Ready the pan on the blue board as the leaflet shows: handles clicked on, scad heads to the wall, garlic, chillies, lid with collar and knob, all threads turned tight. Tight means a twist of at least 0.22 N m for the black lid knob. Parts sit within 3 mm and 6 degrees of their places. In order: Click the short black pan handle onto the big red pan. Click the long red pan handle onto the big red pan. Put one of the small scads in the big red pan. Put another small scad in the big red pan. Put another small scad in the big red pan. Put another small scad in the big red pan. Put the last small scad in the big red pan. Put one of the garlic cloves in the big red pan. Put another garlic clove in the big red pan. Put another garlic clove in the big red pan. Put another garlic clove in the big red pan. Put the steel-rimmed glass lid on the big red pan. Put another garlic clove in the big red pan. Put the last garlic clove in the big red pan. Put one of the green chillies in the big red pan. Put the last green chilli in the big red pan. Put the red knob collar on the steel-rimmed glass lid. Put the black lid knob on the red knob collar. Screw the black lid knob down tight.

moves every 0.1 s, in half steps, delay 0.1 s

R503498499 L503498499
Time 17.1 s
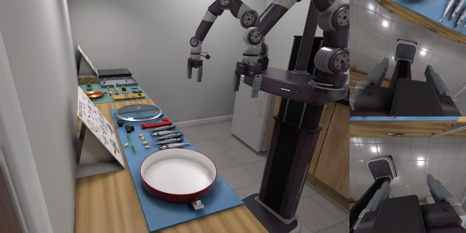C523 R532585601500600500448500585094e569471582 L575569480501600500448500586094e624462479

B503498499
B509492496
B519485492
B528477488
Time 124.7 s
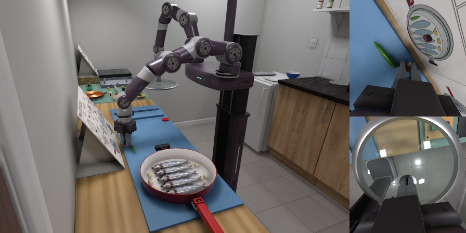C523 R471604670500600500463501593005e492481654 L443641489501600500408501538014e494541507

L507480498
L523470488500496500500
L542460476500490500500
L578456454502480501500
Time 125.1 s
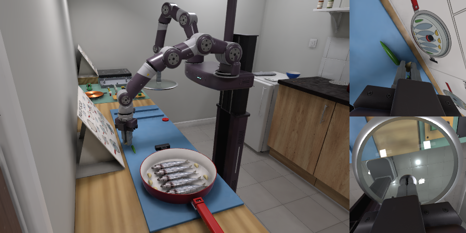C523 R471604670500600500463501593005e492481654 L445637488500600500407500536014e495535506

L610456435502472501500
L630458424501468498500
L632460425501468498500
L632470425501466498500
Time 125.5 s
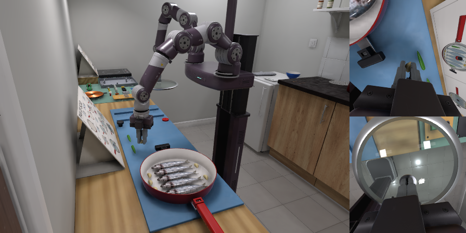C523 R471604670500600500463501593005e492481654 L467628475500600501402499518014e504518498

L632482423501466498500
L632494423501466498500
L630502423501466498500
L632514423499466496500
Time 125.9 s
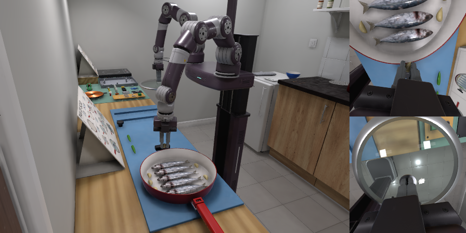C523 R471604670500600499463501593005e492481654 L493625459499600501400499493014e519509487

L632528423499466496500
L630540424499466497500
L622544430498470499500
L590536449499478497500
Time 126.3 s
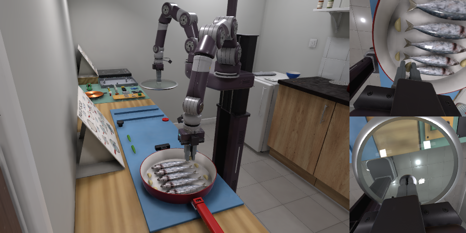C523 R471604670500600499463501593005e492481654 L519631444499600501405500470014e534511475

L554524469499486497500
L526512485
hold
hold
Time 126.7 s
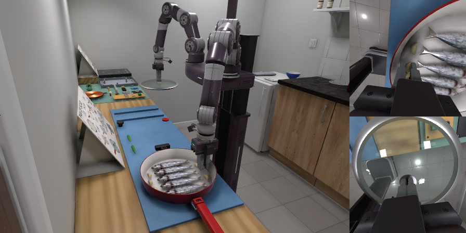C523 R471604670500600500463500593005e492481654 L529635438500600501407500462014e542517469

hold
L503504499
L503510499
L503516499
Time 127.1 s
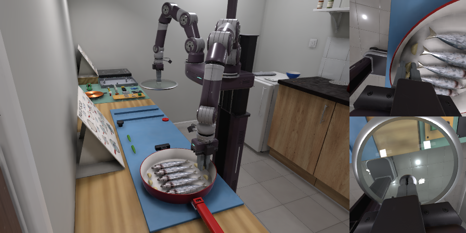C523 R471604670500600500463500593005e492481654 L529636438500600501408501462014e542517469

L501516498
L502512501
L502506501500500500503
hold
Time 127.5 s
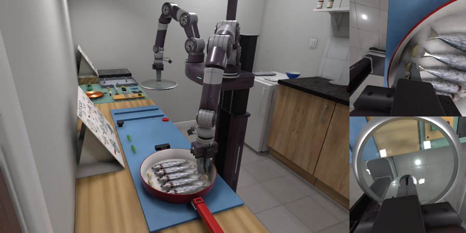C523 R471604670500600500463500593005e492481654 L529639438500600501408501462014e542520468

hold
hold
hold
hold
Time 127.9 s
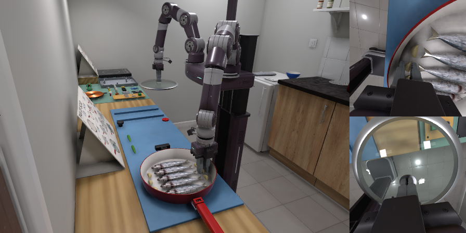C523 R471604670500600500463500593005e492481654 L529639438501600501408501462017e541520468

hold
hold
hold
L501498503
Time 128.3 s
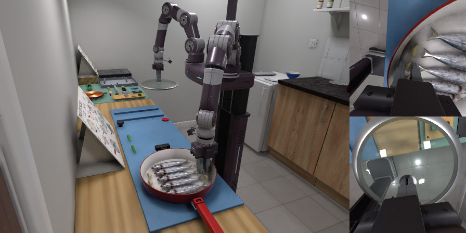C523 R471604670500600500463500593005e492481654 L529639438501600501408501462017e541520468

hold
L502500501
hold
L503496499
